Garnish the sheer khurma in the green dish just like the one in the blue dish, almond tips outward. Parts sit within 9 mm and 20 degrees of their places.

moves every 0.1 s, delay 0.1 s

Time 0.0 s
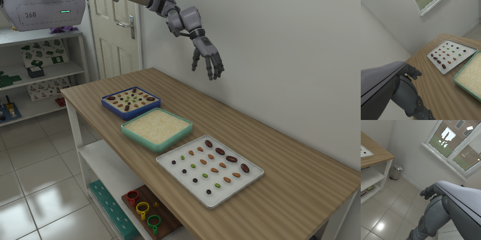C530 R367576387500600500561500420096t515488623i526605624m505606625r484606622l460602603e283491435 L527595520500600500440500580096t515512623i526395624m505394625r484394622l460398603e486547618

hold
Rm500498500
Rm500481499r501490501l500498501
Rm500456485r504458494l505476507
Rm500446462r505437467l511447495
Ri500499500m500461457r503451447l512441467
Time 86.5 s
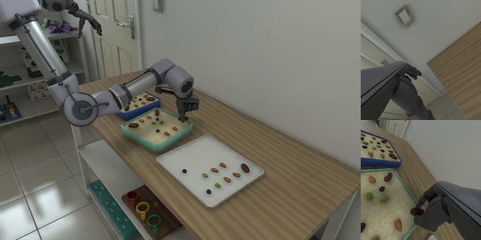C530 R506630489500600500528500596006t514531624i522561626m505543569r488541560l473538555e431588428 L383586634500600500419500441096t515512623i526395624m505394625r484394622l460398603e284537595

R500500500
hold
R500501500
R500507500
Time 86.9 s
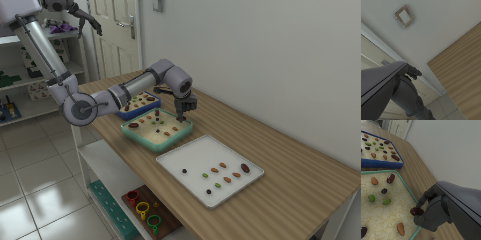C530 R506631490500600500527500596006t514531624i522561626m505543569r488541560l473538555e430589430 L383586634500600500419500441096t515512623i526395624m505394625r484394622l460398603e284537595

R500512500501500500500
R500513500
R500510500t501503499i500496499
R500505500t500501500i500499500
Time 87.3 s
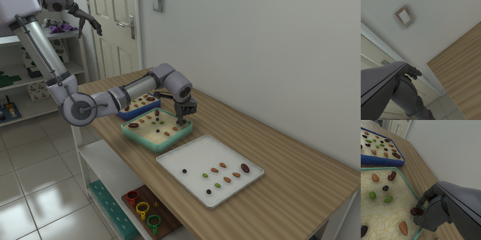C530 R505635490500600500527500596006t514531624i522561626m505543569r488541560l473538555e430589430 L383586634500600500419500441096t515512623i526395624m505394625r484394622l460398603e284537595

R500503500t500499500i500501500
hold
Rt500499500i500501500
Rt500499500i500501500
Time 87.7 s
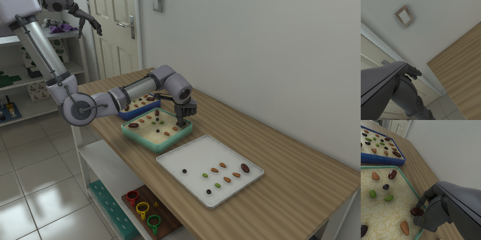C530 R505637490500600500527500596008t514530624i522562626m505543569r488541560l473538555e429589430 L383586634500600500419500441096t515512623i526395624m505394625r484394622l460398603e284537595

Rt500497500i500503500
Ri500503500m500500501r500500501
Rm500500503r500499503l500500502
Rt501500500m500500504r500499504l500499503
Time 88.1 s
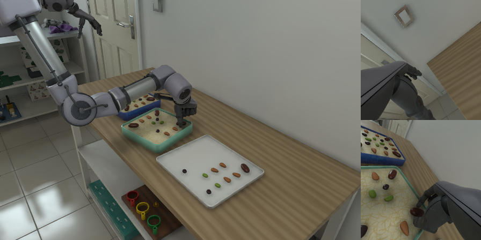C530 R506636490500600500527500596012t514527624i522565626m505543569r488541561l473538555e429589430 L383586634500600500419500441096t515512623i526395624m505394625r484394622l460398603e284537595

Rr500499504l500499503
R500497500m500500502
R500488500l500500501
R503480497500502500500t500498500i500501500
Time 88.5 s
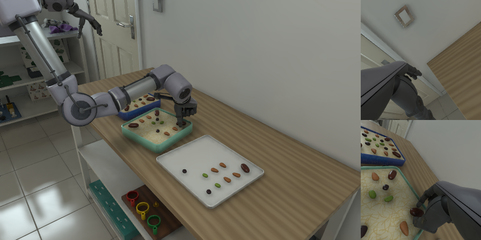C530 R505636490500600500527500596012t515527624i522566626m505543573r489540565l473537559e429589430 L383586634500600500419500441096t515512623i526395624m505394625r484394622l460398603e284537595

R511481487500508500500t500497500i500503500
R520487477500515500500
R525493471500518500500
R526496471500519500500
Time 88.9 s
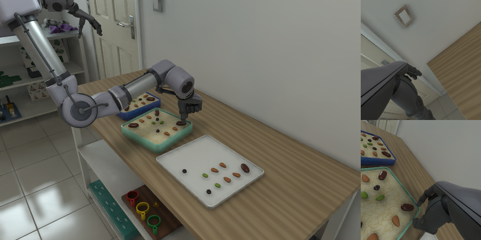C530 R511629484500600500541500591016t515524624i522568626m505543574r489540566l473537559e432587425 L383586634500600500419500441096t515512623i526395624m505394625r484394622l460398603e284537595

R525498471500519500500
R525499470500519500500
R527500469500519500500
R527500470500520500500
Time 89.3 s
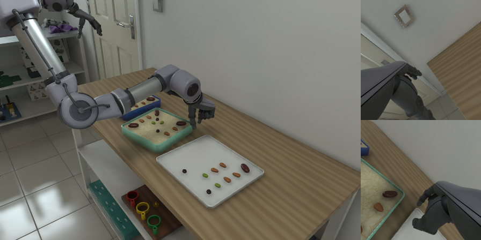C530 R522628471500600501564500577017t515524624i522569626m505543574r489540566l473537559e435584417 L383586634500600500419500441096t515512623i526395624m505394625r484394622l460398603e284537595

R526500471500519499500
R526500470499519499500
R526500470499519500500
R527500471500520500500
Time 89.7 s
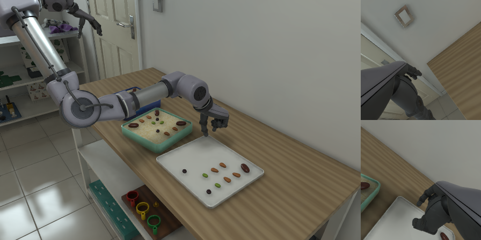C530 R533628459500600500582500557017t515524624i522569626m505543574r489540566l473537559e438581412 L383586634500600500419500441096t515512623i526395624m505394625r484394622l460398603e284537595

R526500470500519500500
R525500471499519499500
R526501470499519499500
R526503471500519499500
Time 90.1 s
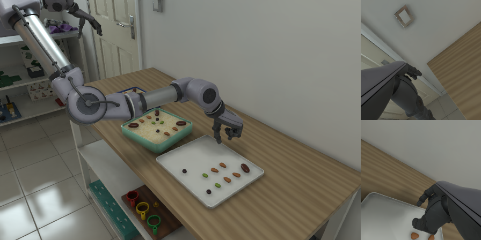C530 R543628446500600500595500532017t515524624i522569626m505543574r489540566l473537559e443578412 L383586634500600500419500441096t515512623i526395624m505394625r484394622l460398603e284537595

R526505470500519500500
R526507471499520500500
R524512474499519500500
R519514480499516499500
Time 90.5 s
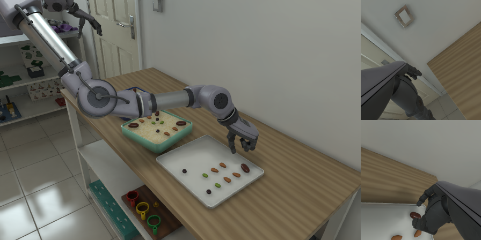C530 R554630434500600500600500504017t515524624i522569626m505543574r489540566l473537559e449575416 L383586634500600500419500441096t515512623i526395624m505394625r484394622l460398603e284537595

R510510489500509499500
R503504496
hold
R499500500499500500500
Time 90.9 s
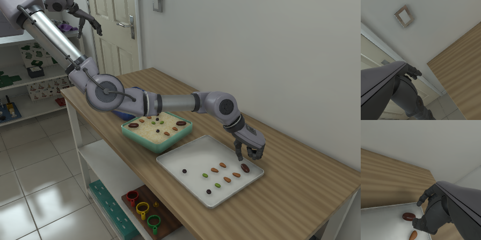C530 R558634430500600501600500493017t515524624i522569626m505543574r489540566l473537559e453573421 L383586634500600500419500441096t515512623i526395624m505394625r484394622l460398603e284537595

hold
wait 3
R500501501
hold
hold
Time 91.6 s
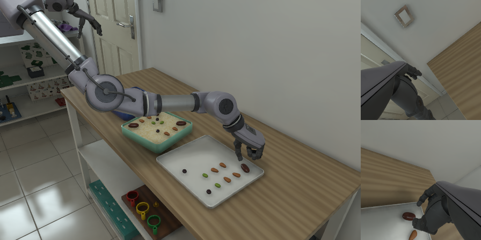C530 R558634430500600500600500493017t515524624i522569626m505543574r489540566l473537559e453573421 L383586634500600500419500441096t515512623i526395624m505394625r484394622l460398603e284537595

hold
R500513502
R499525503
R499527503
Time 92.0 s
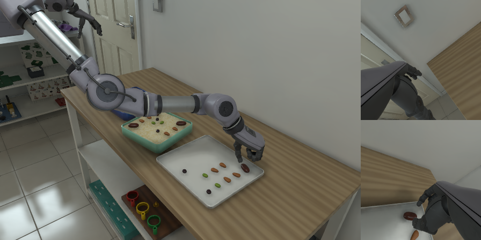C530 R558637430500600500600500493017t515524624i522569626m505543574r489540566l473537559e453573422 L383586634500600500419500441096t515512623i526395624m505394625r484394622l460398603e284537595

R500518500t500502500i500497500
R500510500t500506500i499494500
Ri499494500
R500501500t500505500i499493500
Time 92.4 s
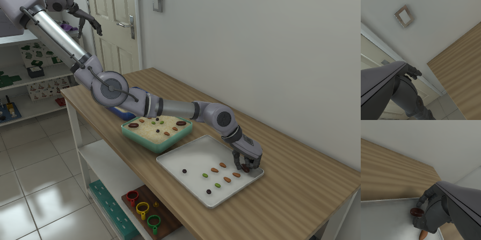C530 R557644431500600500600500493011t515528624i522565626m505543574r489540566l473537559e455573428 L383586634500600500419500441096t515512623i526395624m505394625r484394622l460398603e284537595

Rt500504500i499493499
Rt500500499i500497499
Rt501504499i500495498m500500499r500500499l500500499
Rm500500497r500500497l500500498
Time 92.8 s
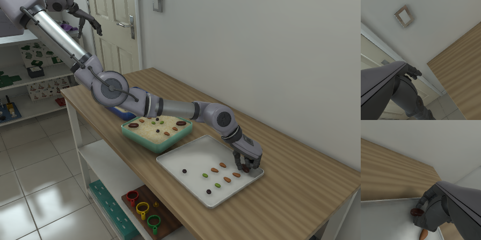C530 R558644431500600500600500493008t515529624i522560626m505543574r489540566l473537559e455573428 L383586634500600500419500441096t515512623i526395624m505394625r484394622l460398603e284537595

Rt501506499
R500499500m500500497r500500497l500500498
R500493500r500501498l500501498
R499485500m500501498
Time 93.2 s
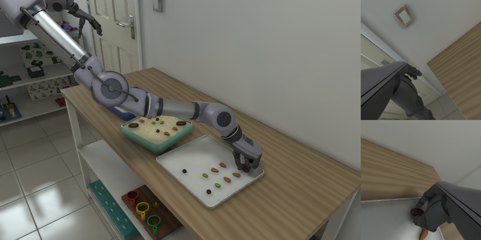C530 R557644431500600500600500493006t515530624i522560626m505543570r489540562l473538557e455573428 L383586634500600500419500441096t515512623i526395624m505394625r484394622l460398603e284537595

R491474504500501500500
R480468509500502500500
R466470515500503500500
R457478519500504500500
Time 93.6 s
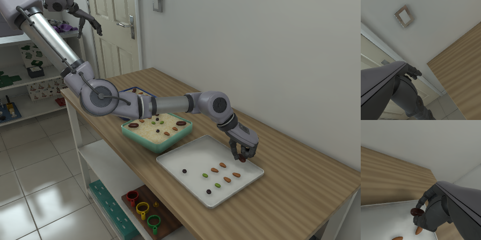C530 R552633433501600500600499491007t515530624i522560626m505544569r489541561l473538556e449576420 L383586634500600500419500441096t515512623i526395624m505394625r484394622l460398603e284537595

R450488523501504501500
R448495524501504501500
R448498523501504501500
R449500523500504501500
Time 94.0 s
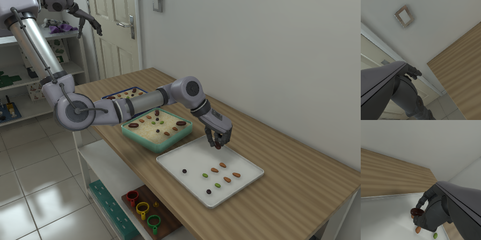C530 R532628442501600500599499485007t515530624i522560626m505544568r489541561l473538556e434583412 L383586634500600500419500441096t515512623i526395624m505394625r484394622l460398603e284537595

R449500523500503501500
R447501524500503501500
R447502524500504501500
R448502524500504501500
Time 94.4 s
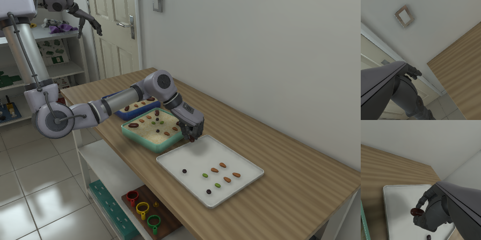C530 R511628452501600500598499480007t515530624i522560626m505544568r489541561l473538556e418589415 L383586634500600500419500441096t515512623i526395624m505394625r484394622l460398603e284537595

R448503524501504501500
R451504522500503500500
R458507519500503500500
R466508516500503501500
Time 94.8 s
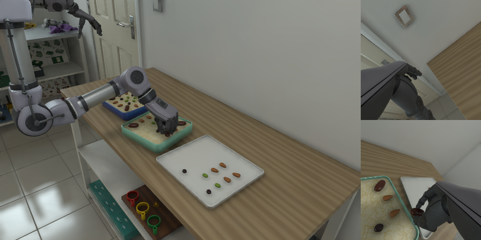C530 R490629461501600500597499475007t515530624i522560626m505544568r489541561l473538556e397595427 L383586634500600500419500441096t515512623i526395624m505394625r484394622l460398603e284537595

R480506509
hold
hold
hold
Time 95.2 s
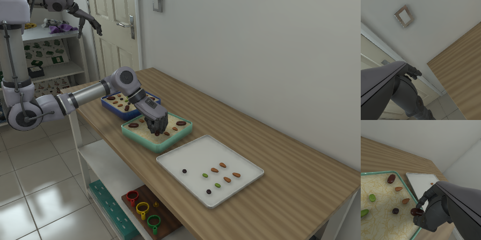C530 R483631465500600500596500473007t515530624i522560626m505544568r489541561l473538556e387595435 L383586634500600500419500441096t515512623i526395624m505394625r484394622l460398603e284537595

R500507500
R500513499
R500514499
R500510500t500503499i500497499
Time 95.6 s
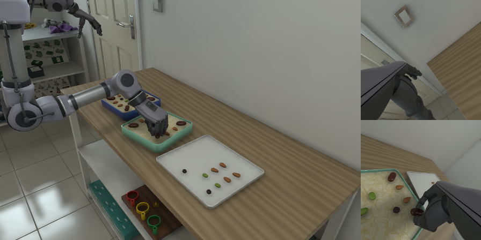C530 R483634464500600500596500473007t515530624i522560626m505544568r489541561l473538556e387595434 L383586634500600500419500441096t515512623i526395624m505394625r484394622l460398603e284537595

R500506500t500501500i500499500
R500504500t500499500i500501500
hold
Rt500499500i500501500
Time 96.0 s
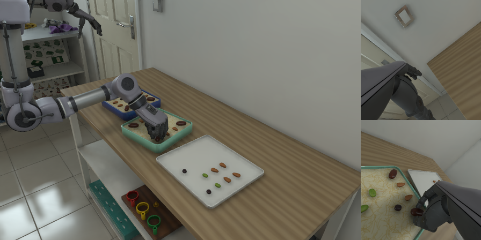C530 R483637464500600500596500473009t515529624i522561626m505544568r489541561l473538556e387594434 L383586634500600500419500441096t515512623i526395624m505394625r484394622l460398603e284537595

Rt500499500i500501500
Rt500497500i500503500
hold
Ri500503500m500500502r500500502l500500501
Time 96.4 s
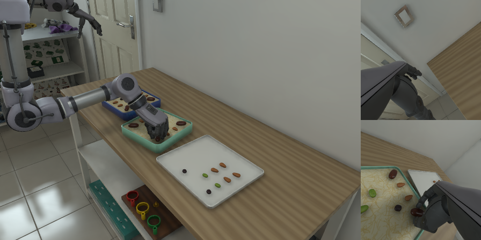C530 R483637464500600500596500473012t515527624i522563626m505544568r489541561l473538556e387594434 L383586634500600500419500441096t515512623i526395624m505394625r484394622l460398603e284537595

Rt501500500i500502500m500499504r500499503l500499503
Rm500499504r500499504
R500498500t500501500m500500503
R500489500l500500501
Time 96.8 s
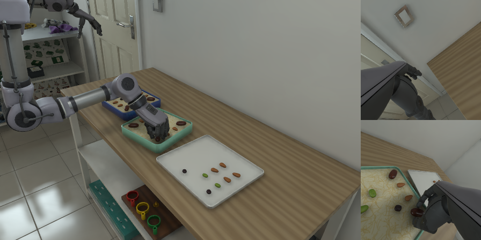C530 R483636464500600500596500473013t515526624i522566626m505543573r489540565l473538558e387594434 L383586634500600500419500441096t515512623i526395624m505394625r484394622l460398603e284537595

R502480498500498500500i500499500m500500501r500500501l500500501
R513480491500492500500t500501500m500500501
R526486481500486500500
R535491475500482500500
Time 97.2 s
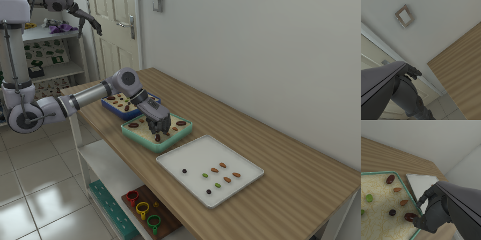C530 R486630462500600500598500480012t515527624i522565626m505543574r489540566l473537559e389595431 L383586635500600500419500441096t515512623i526395624m505394625r484394622l460398603e284537595

R536495474500481500500
R536498475500481500500
R537499474500481500500
R537500474501481500500
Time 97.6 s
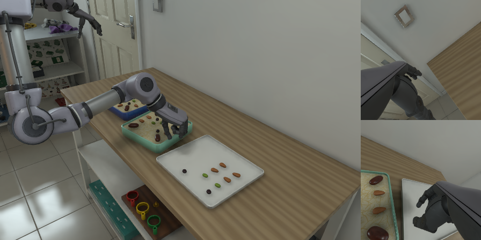C530 R501628451500600500600500507012t515527624i522565626m505544574r489540566l473537559e407589407 L383586634500600500419500441096t515512623i526395624m505394625r484394622l460398603e284537595

R537500473501481500500
R536501473500481500500
R536502474500481499500
R536504475501481499500
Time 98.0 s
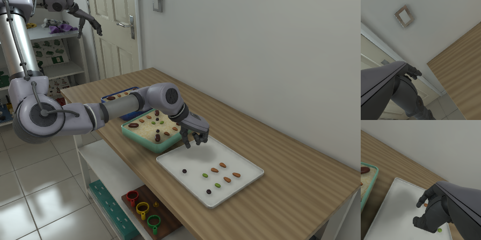C530 R517628440499600500594501534012t515527624i522565626m505544574r489540566l473537559e424574389 L383586634500600500419500441096t515512623i526395624m505394625r484394622l460398603e284537595

R536507475501481500500
R532512477500483500500
R525515482500485500500
R514512490500490500500
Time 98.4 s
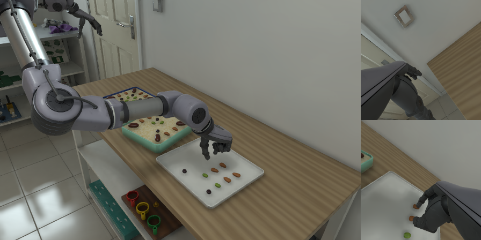C530 R531632430500600500582500557012t515528624i522565626m505544574r489540566l473537559e436567387 L383586634500600500419500441096t515512623i526395624m505394625r484394622l460398603e284537595

R505504497
hold
hold
R498515501
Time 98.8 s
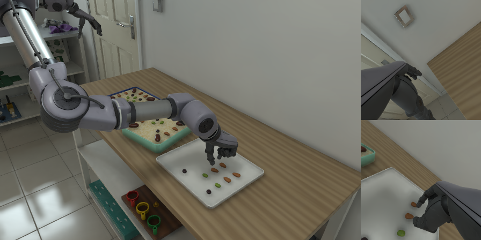C530 R533634429500600500579500562012t515527624i522565626m505544574r489540566l473537559e439567390 L383586634500600500419500441096t515512623i526395624m505394625r484394622l460398603e284537595

R497529502
R496529503
R499516502500500499500t500502500i500498500
R501507499t500505500i499495500
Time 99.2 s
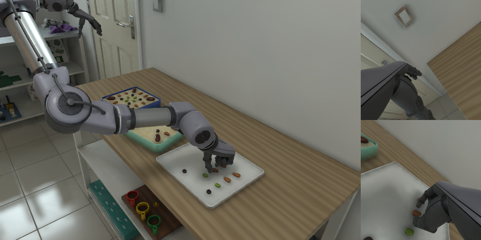C530 R532643429499600500579500562011t515528624i522565626m505544574r489540566l473537559e438571395 L383586635500600500419500441096t515512623i526395624m505394625r484394622l460398603e284537595

Ri499495500
Rt500505500i499494500
Rt500505500i499494500
Rt500505500i499494500
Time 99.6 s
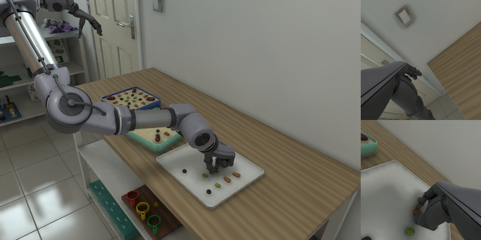C530 R532644429500600500579500562003t515533624i521559626m505544574r489540566l473537559e438572396 L383586634500600500419500441096t515512623i526395624m505394625r484394622l460398603e284537595

Rt500501500i500497499
Rt501502499i500496498m500500499r500500499l500500499
Rm500500498r500500498
R499500500m500500497l500500498
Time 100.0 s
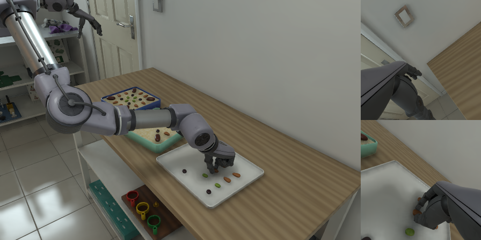C530 R532644429500600500579500562002t515534625i521557626m505544574r489540565l473538559e438572396 L383586634500600500419500441096t515512623i526395624m505394625r484394622l460398603e284537595

R499494500r500500498
R499486501500499500500
R496474508500493500500
R491468517500485500500
